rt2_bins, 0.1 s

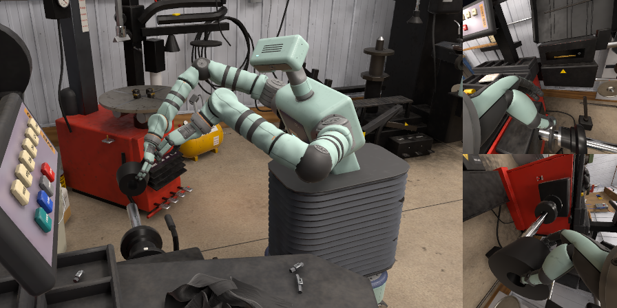R 726 -198 679, 59 -9 -80, 9 99 -5, 64, tips 14 3 105, 18 80 105, 4 80 105. L 692 215 925, 37 -42 -83, -80 -59 -6, 46, tips 13 -10 105, 18 -68 105, 4 -68 106. Camera 878 1278 1403, -30 -86 -41, -95 33 1

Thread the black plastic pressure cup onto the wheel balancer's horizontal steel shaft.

0 133 124 119 123 128 127 100 128 128 128 128 128 128 128 128 128 128 128 128 128 128 128 109 128 128 128 128 128 128 128 128 128
